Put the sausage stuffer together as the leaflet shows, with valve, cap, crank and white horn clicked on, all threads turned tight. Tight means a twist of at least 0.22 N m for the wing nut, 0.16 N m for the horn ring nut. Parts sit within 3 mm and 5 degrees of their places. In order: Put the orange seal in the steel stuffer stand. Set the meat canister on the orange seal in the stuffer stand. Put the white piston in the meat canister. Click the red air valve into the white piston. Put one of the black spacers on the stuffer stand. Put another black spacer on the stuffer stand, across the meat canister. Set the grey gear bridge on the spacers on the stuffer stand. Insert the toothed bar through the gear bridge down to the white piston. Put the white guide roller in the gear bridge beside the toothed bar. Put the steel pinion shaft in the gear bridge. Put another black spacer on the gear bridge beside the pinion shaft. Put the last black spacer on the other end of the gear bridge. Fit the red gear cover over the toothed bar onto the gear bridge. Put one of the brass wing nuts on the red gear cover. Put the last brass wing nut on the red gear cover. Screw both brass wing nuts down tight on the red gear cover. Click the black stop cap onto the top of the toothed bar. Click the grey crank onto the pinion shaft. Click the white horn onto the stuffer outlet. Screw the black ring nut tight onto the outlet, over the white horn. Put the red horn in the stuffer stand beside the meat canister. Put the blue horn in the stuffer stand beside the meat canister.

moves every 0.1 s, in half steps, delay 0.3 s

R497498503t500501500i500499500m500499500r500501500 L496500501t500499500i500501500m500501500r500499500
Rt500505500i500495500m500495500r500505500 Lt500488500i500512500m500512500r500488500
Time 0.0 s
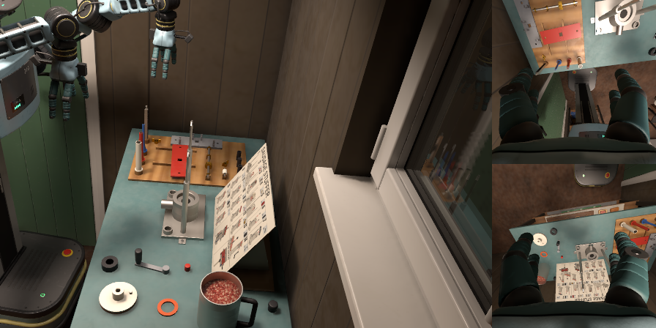C535 R399661527500600500509500600112t519434631i519566631m481566631r481434631e337629488 L450663611500600500491500400112t519566631i519434631m481434631r481566631e385637640

hold
Rt500505500i500496500m500496500r500504500 L497498503t500489500i500511500m500511500r500489500
Rt500504500i500496500m500496500r500504500 Lt500489500i500511500m500511500r500489500
Rt500504500i500496500m500496500r500504500 Lt500489500i500511500m500511500r500489500
Rt500504500i500496500m500496500r500504500 Lt500489500i500511500m500511500r500489500
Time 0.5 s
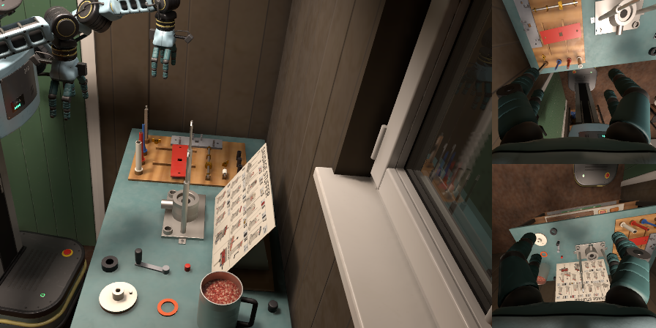C535 R399661527500600500509500600107t519439631i519561631m481561631r481439631e337629488 L450663611500600500491500400095t519555631i519444631m481444631r481556631e385637640

Rt500504500i500496500m500496500r500504500 Lt500489500i500511500m500511500r500489500
Rt500504500i500496500m500496500r500504500 Lt500489500i500511500m500511500r500489500
Rt500504500i500496500m500496500r500504500 Lt500489500i500511500m500511500r500489500
Rt500504500i500496500m500496500r500504500 Lt500488500i500511500m500511500r500489500
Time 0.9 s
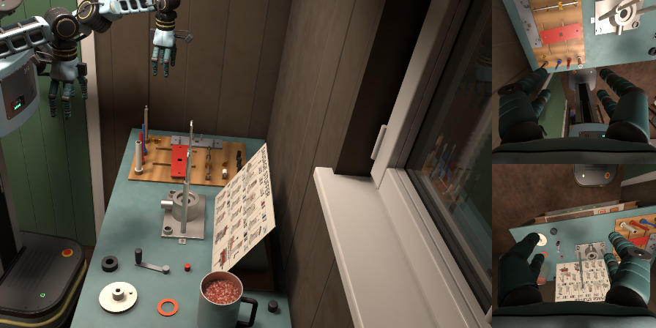C535 R399661527500600500509500600097t519444631i519557632m481557632r481443632e337628488 L450663611500600500491500400071t519543631i519456631m481456631r481544631e385638640

Rt500504500i500496500m500496500r500504500 Lt500489500i500512500m500512500r500488500
Rt500504500i500496500m500496500r500504500 Lt500494500i500511500m500511500r500489500
Rt500504500i500496500m500496500r500504500 Lt500496499i500506499m500506499r500494499
Rt500504500i500496500m500496500r500504500 Lt500495499i500506499m500506499r500494499
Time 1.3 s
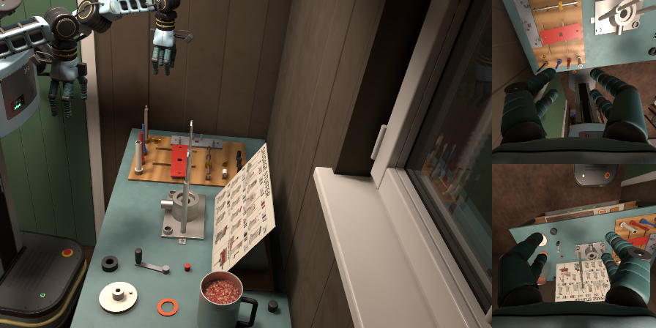C535 R399661527500600500509500600088t519449631i519552632m481552632r481448632e337628488 L450663611500600500491500400045t519529632i519468632m481468632r481532632e385638640

Rt500504500i500496500m500496500r500504500 Lt500499500i500502500m500502500r500498500
Rt500504500i500496500m500496500r500504500 Li500501500m500501500r500499500
Rt500504500i500496500m500496500r500504500
Rt500504500i500496500m500496500r500504500
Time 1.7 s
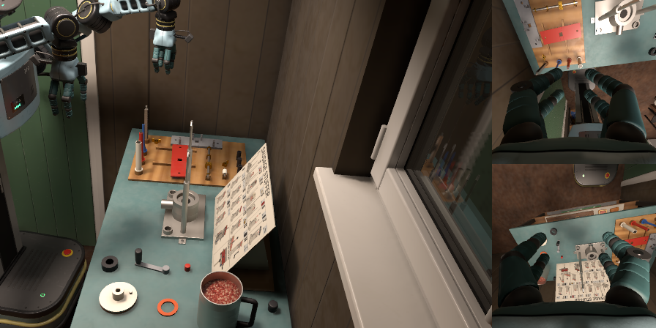C535 R399661527500600500509500600079t519454631i519548631m481548631r481452631e337629488 L450663611500600500491500400029t519522631i519477631m481477631r481523631e385638640

Rt500504500i500496500m500496500r500504500
Rt500504500i500496500m500496500r500504500
Rt500505500i500496500m500496500r500504500
Rt500505500i500496500m500496500r500504500
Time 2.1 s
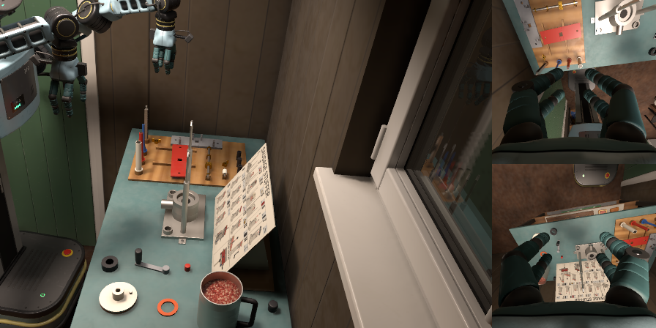C535 R399661527500600500509500600070t519458631i519544631m481544631r481456631e337629488 L450663611500600500491500400030t519523631i519477631m481477631r481523631e385638640

Rt500505500i500496500m500496500r500504500
Rt500505500i500496500m500496500r500504500
Rt500505500i500495500m500495500r500505500
Rt500505500i500495500m500495500r500505500
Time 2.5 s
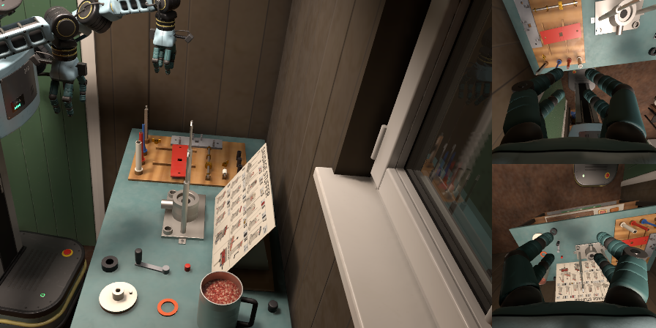C535 R399661527500600500509500600060t519464631i519540631m481540631r481460631e337629488 L450663611500600500491500400030t519523631i519477631m481477631r481523631e385638640

Rt500505500i500495500m500495500r500505500
Rt500505500i500495500m500495500r500505500
Rt500506500i500495500m500495500r500505500
Rt500506500i500495500m500495500r500505500
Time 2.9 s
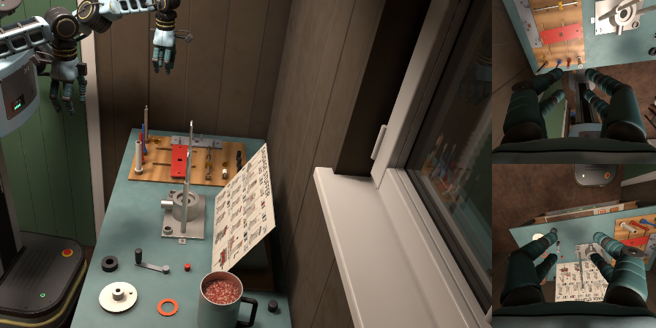C535 R399661527500600500509500600049t519470631i519535631m481535631r481465631e337629488 L450663611500600500491500400030t519523631i519477631m481477631r481523631e385638640

Rt500506500i500494500m500494500r500506500
Rt500506500i500494500m500494500r500506500
Rt500506500i500494500m500494500r500506500
Rt500506500i500494500m500494500r500506500
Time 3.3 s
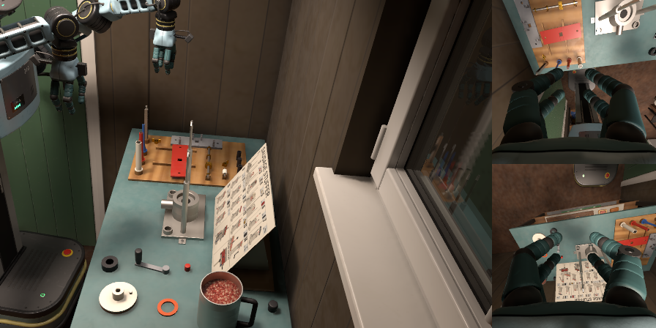C535 R399661527500600500509500600037t519477631i519529632m481529632r481471632e337629488 L450663611500600500491500400030t519523631i519477631m481477631r481523631e385638640

Rt500506500i500494500m500494500r500506500
Rt500506500i500494500m500494500r500506500
Rt500506500i500494500m500494500r500506500
Rt500506500i500494500m500494500r500506500
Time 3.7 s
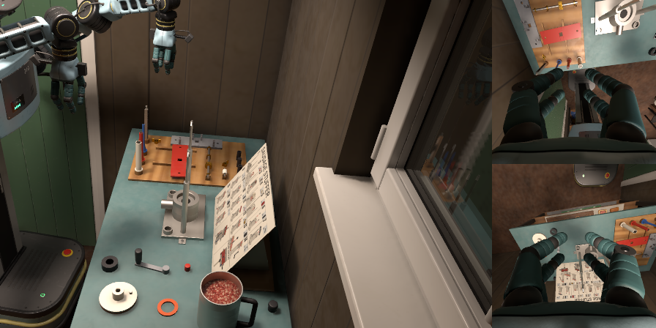C535 R399661527500600500509500600023t519484631i519523632m481523632r481477632e337629488 L450663611500600500491500400030t519523631i519477631m481477631r481523631e385638640

Rt500506500i500494500m500494500r500506500
Rt500506500i500494500m500494500r500506500
Ri500494500m500494500r500506500
Ri500494500m500494500r500506500
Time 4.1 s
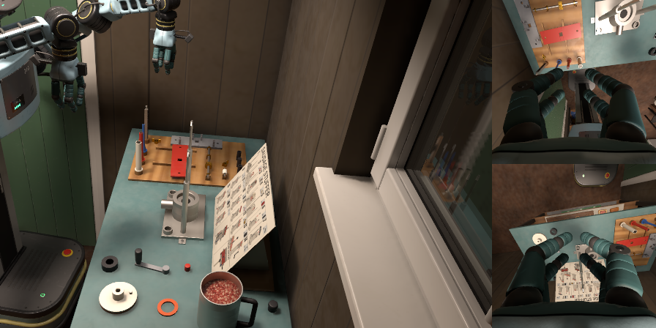C535 R399661527500600500509500600009t519491631i519516632m481516632r481484632e337629488 L450663611500600500491500400030t519523631i519477631m481477631r481523631e385638640

Ri500494500m500494500r500506500
Rt500501499i500497499m500498499r500502499
Rt500510495i500484493m500486493r500514493
Rt500504498i500494497m500496498r500504498
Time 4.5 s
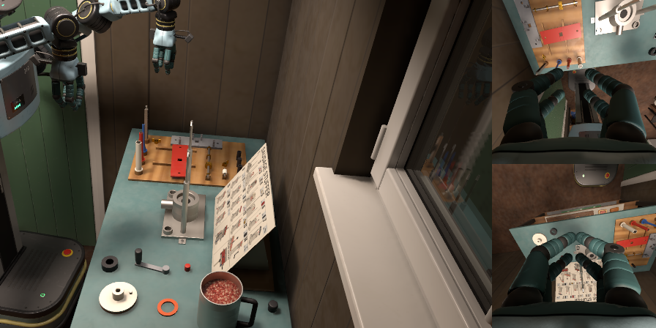C535 R399661527500600500509500600000t519496632i519510632m481509632r481491632e337629488 L450663611500600500491500400030t519523631i519477631m481477631r481523631e385638640

Ri500494497m500496498r500504498
hold
Rt500502498i500495497
hold
R496498501i500495498 L493500504
hold
R494498503 L493500504
hold
R497498503 L494500503
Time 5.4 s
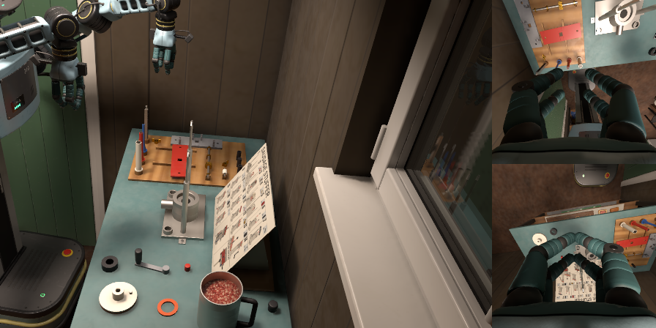C535 R399661527500600500509500600000t519496630i519508631m481506630r481494630e337629488 L450663611500600500491500400030t519523631i519477631m481477631r481523631e385637640

Ri500496498
Rt500502499m500497498r500503498
hold
B502495504
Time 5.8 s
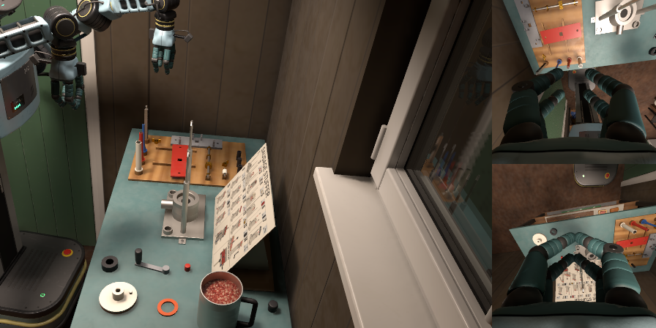C535 R398660527500600500509500600000t519495630i519508631m481506630r481494630e337628488 L450663611500600500491500400030t519523631i519477631m481477631r481523631e385637641

Rm500497499r500503499 B504486512
B507476520
B511466528
B514458535
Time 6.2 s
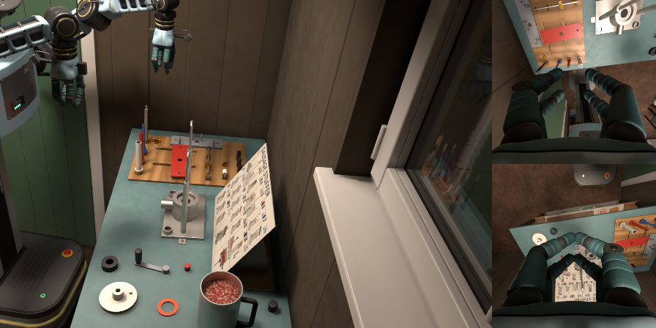C535 R399660527500600500509500600000t519495630i519508631m481507630r481493630e337628487 L449663612500600500491500400030t519523631i519477631m481477631r481523631e385637641

B516451541
B518446545
B520442548
B521440550
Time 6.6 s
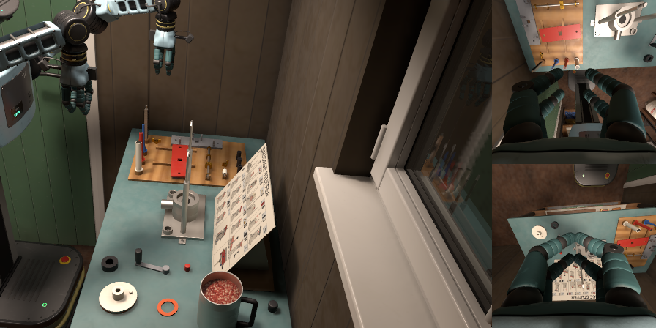C535 R409660519500600500500500600000t519495630i519508631m481507630r481493630e349628476 L451663608500600500500500400030t519523631i519477631m481477631r481523631e384637633

Rt500502499 B521439551
B520441550
Rm500496499r500504499 B519444547
B517449543
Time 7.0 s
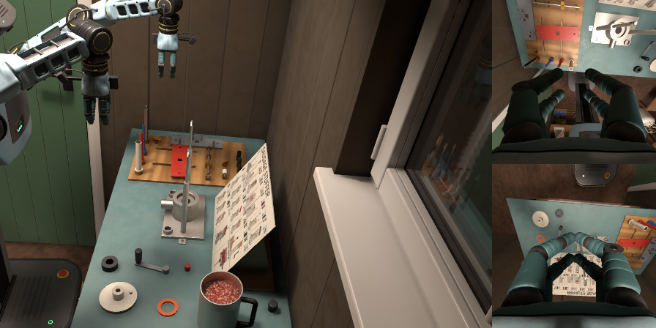C535 R425660509500600500485500599000t519495630i519508631m481507630r481493630e371628458 L454663603500600500515500401030t519523631i519477631m481477631r481523631e384637619

Ri500497498 B515455538
B512463531
B509471524
B506481516
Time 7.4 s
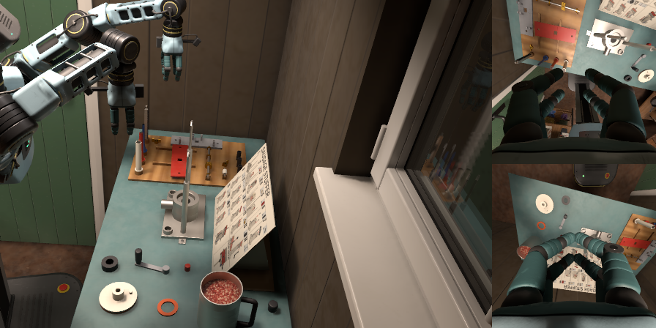C535 R442661501500600500472500596000t519495630i519508631m481507631r481493631e396628444 L458663598500600500528500404030t519523631i519477631m481477631r481523631e386637605

B503491507
hold
hold
hold
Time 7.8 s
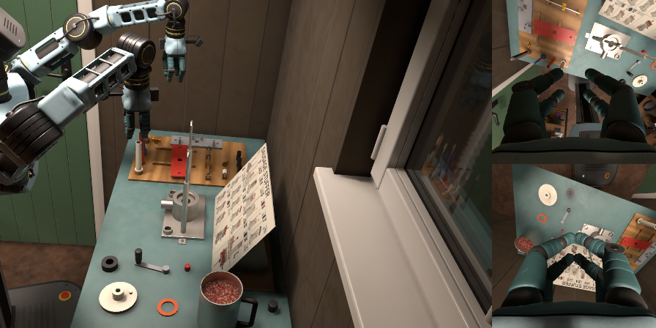C535 R450661499500600500466500594000t519495630i519508630m481507631r481493631e410628438 L460663597500600500534500406030t519523631i519477631m481477631r481523631e387636597

hold
hold
hold
hold
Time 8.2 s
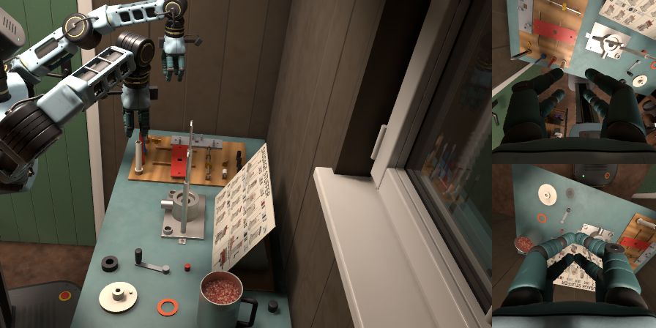C535 R449660500500600500466500594000t519495630i519508630m481507631r481493631e410628437 L459663597500600500534500406030t519523631i519477631m481477631r481523631e388636597

hold
L485500533503498494500
L478500565506494489500e457480564
Rm500497498r500503498 L466500606511490480500
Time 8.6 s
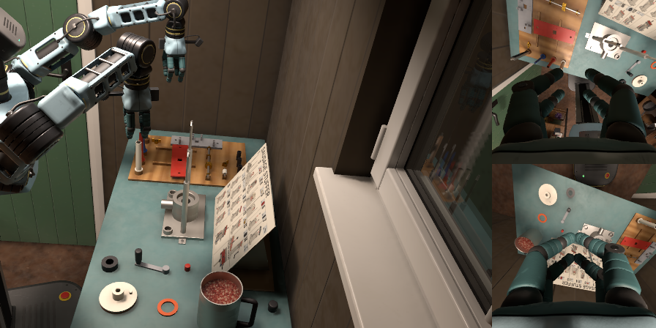C535 R449660499500600500466500594000t519495630i519508630m481507631r481493631e410628437 L459663597500600500534500406030t519523631i519477631m481477631r481523631e388637597

L456498633515486470500e404478613
L449498649519484463500e388492623
L448498653524480459500e384514621
L449500655526478453500e385532614
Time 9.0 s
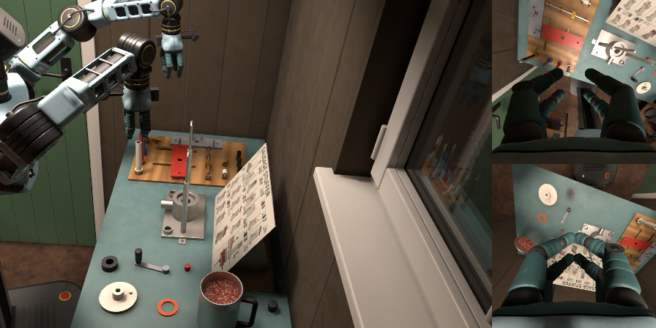C535 R450661499500600500466500594000t519495630i519508630m481507631r481493631e410628437 L456664608507600504538502407030t519523631i519477631m481477631r481523631e382633605

L451500653528478452500e388550606
L452500652528478452500e395564593
L451500653526478456500e405576580
L453500653524480459500
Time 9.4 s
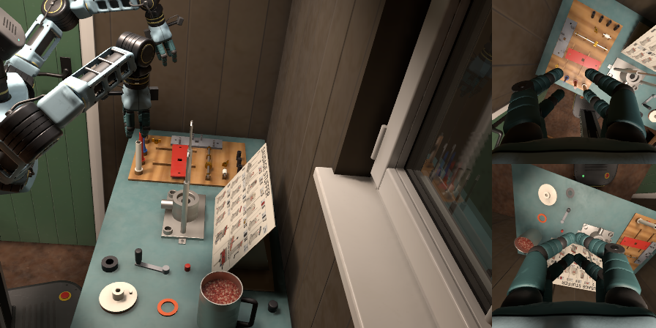C535 R449660499500600500466500594000t519495630i519508630m481507630r481493630e410629437 L449664635529594519549503413030t519523631i519477631m481477631r481523631e362634625

L455500649522482463500
L462500628518486473500
L468500601513488481500
L479500561508492489500
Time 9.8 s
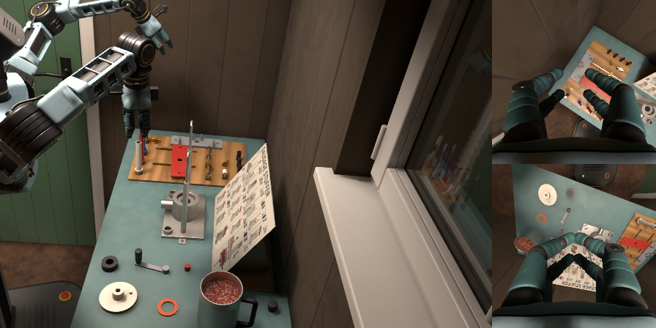C535 R449660499500600500466500594000t519495630i519508630m481507630r481493630e410629437 L441663661548580536559501419030t519523631i519477631m481477631r481523631e345645640

hold
hold
L497498500
hold
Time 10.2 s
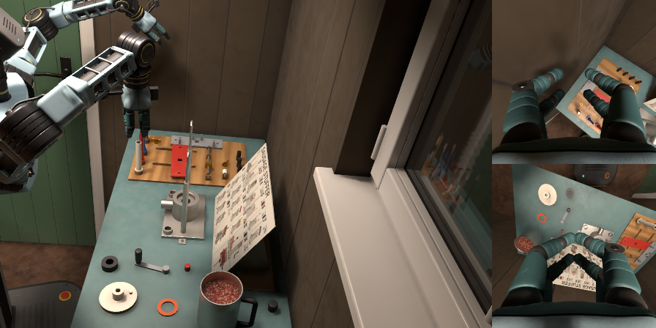C535 R449660500500600500466500594000t519495630i519508630m481507630r481493630e410629437 L437663677554571545564499423030t519523631i519477631m481477631r481523631e337653644

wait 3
L501496496
hold
hold
L499498496
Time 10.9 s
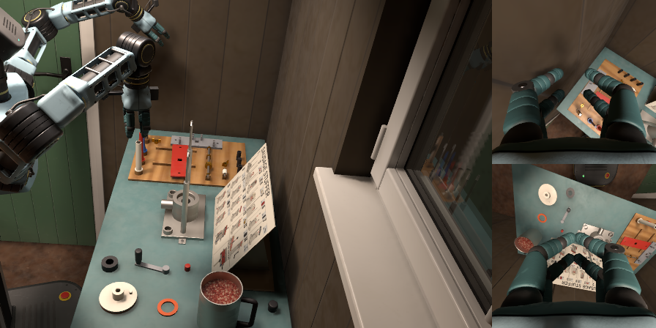C535 R449660500500600500466500594000t519495630i519508630m481507630r481493630e410629437 L436663677554571545564500423030t519523631i519477631m481477631r481523631e336654644

hold
hold
hold
R501500493
R512504476499498496500
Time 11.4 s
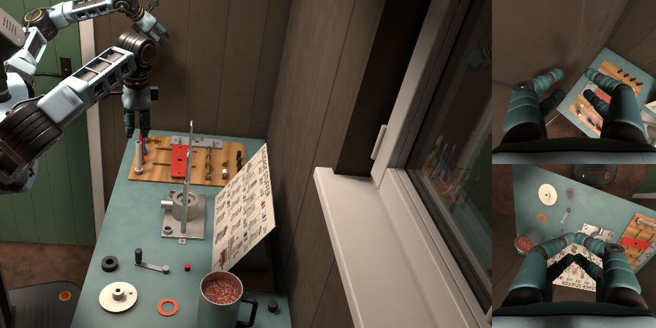C535 R449660500500600500466500594000t519495630i519508630m481507630r481493630e410629437 L437663677554571545564500423030t519523631i519477631m481477631r481523631e337654644

R532510445497496492500e491512475
R554520402493494487500e485522455
R573534354489490483500e477536435
R582554311481484485500e472554420
R578582280476474488500e469576408
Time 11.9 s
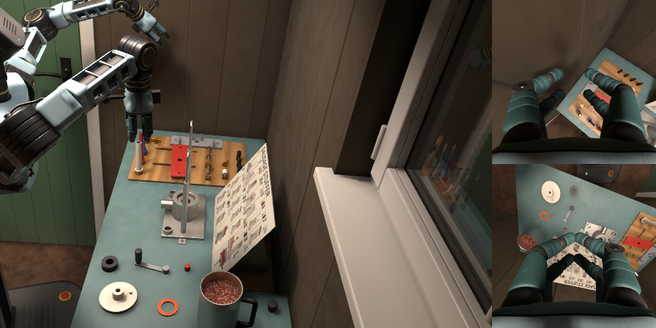C535 R453661495502600499465502594000t519495630i519509630m481507630r481493630e410629436 L437663677554571545564500423030t519523631i519477631m481477631r481523631e337654644

R567616266470462496500i500496499e472598406
R550652275463448506500e478618411
R535684304461432517500e485636424
R523708354459414524500e501648445
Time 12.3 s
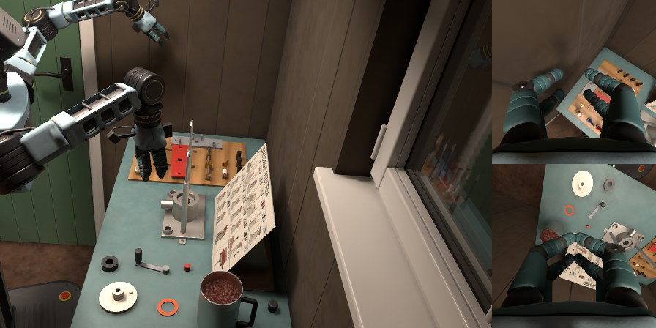C535 R466671464511599491456513589000t519495630i519509630m481507630r481493630e406638423 L437663677554571545564500423030t519523631i519477631m481477631r481523631e337654644

R517716411459400530500e514652466
R515710473459388533500e530648490
R517690528459380533500e541642509
R519662569462378530500e548634528
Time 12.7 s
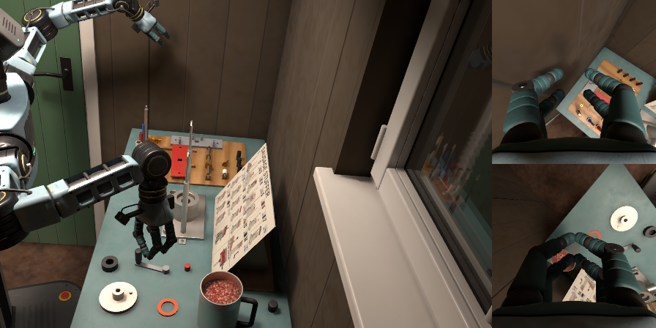C535 R473701432508597476424522561000t519495630i519508631m481507630r481493630e403660409 L437663677554571545564500423030t519523631i519477631m481477631r481523631e337654644

R524626596466384523500e553612540
R525592606470396516500e549590545
R521564599475414512500e541564541
R514540578480436506500m500496499r500504499
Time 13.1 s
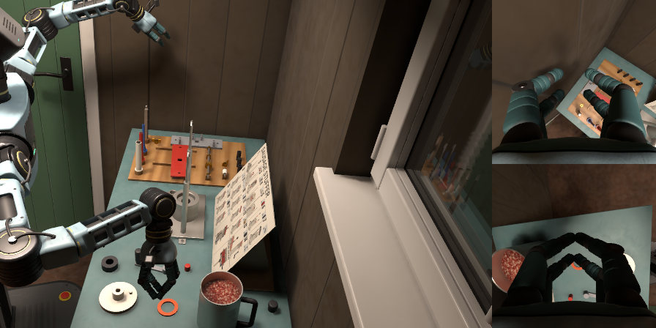C535 R477732435511592462401511496000t519495630i519508631m481507630r481493630e408684409 L437663677554571545564500423030t519523631i519477631m481477631r481523631e337654644

R506520551487460502500
R502508524494480500500
hold
R499500501t500501499
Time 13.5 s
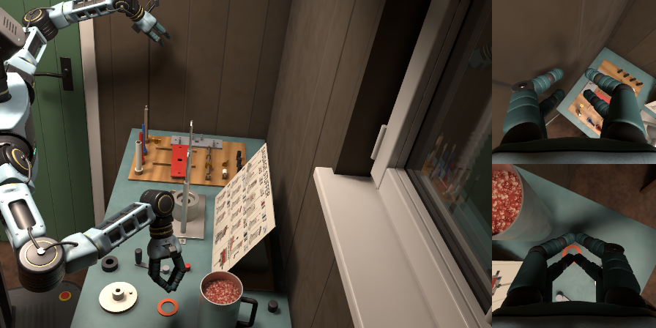C535 R480743450524587457413500451000t519495630i519508631m481507630r481493630e416696416 L437663677554571546564500423030t519523631i519477631m481477631r481523631e336654644

hold
hold
hold
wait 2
R500498497
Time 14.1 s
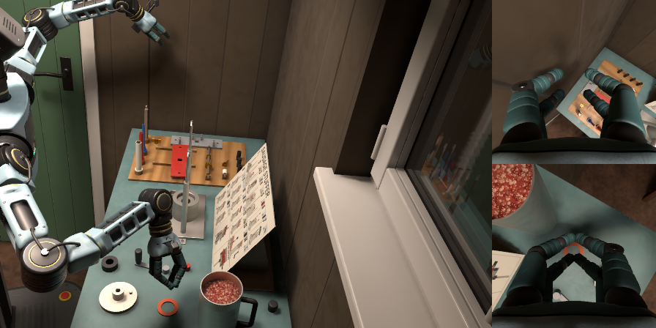C535 R481743452527587458416500446000t519495630i519508630m481507631r481493631e417697417 L437663677554571546564500423030t519523631i519477631m481477631r481523631e336654644

Rt500502500
hold
R499500499
Rm500497498r500503498
Rt500502499
R499500499
R499522499 L497500500
R499550499m500497499r500503499 L496500501
R499570499
R499576499501500499500
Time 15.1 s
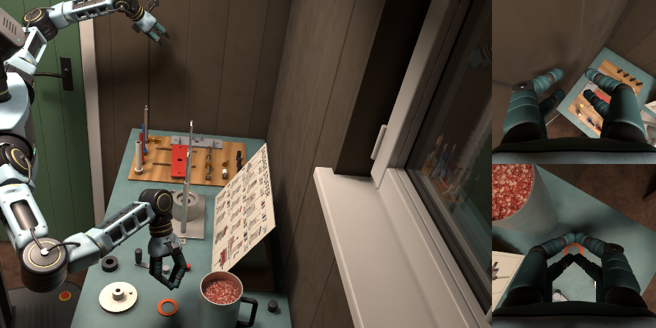C535 R481743452527587458416500446000t519495630i519508631m481507630r481493630e417697417 L437663677554571546564500423030t519523631i519477631m481477631r481523631e336654644

R497556500 L497498500
R497532500
hold
hold
